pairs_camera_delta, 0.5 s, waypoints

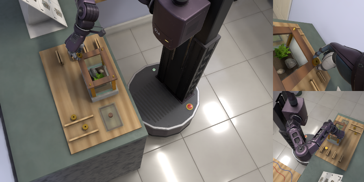R -242 -149 1191, -2 41 91, -70 64 -31, 4, tips 0 27 104, 24 49 106, 5 38 58, -8 35 52, -18 34 47. Base. Camera 2066, 2 -42 -91

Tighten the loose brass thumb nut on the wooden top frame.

position x=+0 y=+0 z=+0 grip=-4 thumb thumb_x=+13 thumb_y=+6 thumb_z=-2 index index_x=-8 index_y=-7 index_z=-4 middle middle_x=+0 middle_y=+0 middle_z=-1 ring ring_x=+0 ring_y=+0 ring_z=-1 little little_x=+0 little_y=+0 little_z=+0 | base forward=+0 left=+0 turn_left=+0.0
